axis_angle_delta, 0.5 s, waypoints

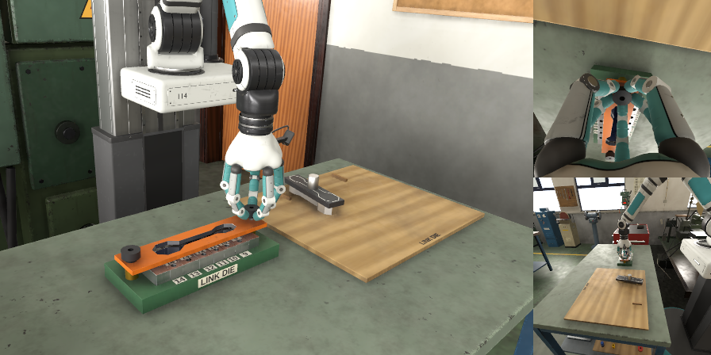R 548 -148 77, 0 0 -100, 71 -71 0, 24, tips 0 -20 145, 19 -6 146, 13 16 146, -11 16 146, -19 -6 146. Base. Camera 1150 -684 457, -68 64 -36, 67 74 6

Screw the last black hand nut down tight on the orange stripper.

rotation: 0.00 0.00 -1.00 60.1; gripper: 0.9; thumb: 0.0 0.9 -0.5; index: -1.2 0.5 -0.7; middle: -0.9 -1.1 -0.7; ring: 0.4 -1.2 -0.6; little: 1.3 0.5 -0.7
base: 0.0 0.0 0.0
